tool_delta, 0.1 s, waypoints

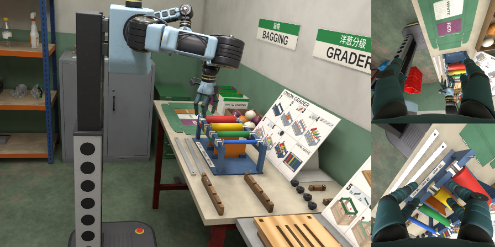R 126 437 1342, 1 100 0, 56 -1 83, 56, tips 19 -36 131, 19 36 131, -19 36 131, -19 -36 131. L 10 259 1730, 0 92 -39, 100 0 -1, 112, tips 19 66 131, 19 -66 131, -19 -66 131, -19 66 131. Base. Camera 620, 3 35 94, 100 -10 0

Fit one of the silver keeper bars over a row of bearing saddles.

R511437533502500552501t500499500i500501500r500499500 L500501500500500500500 B500500500
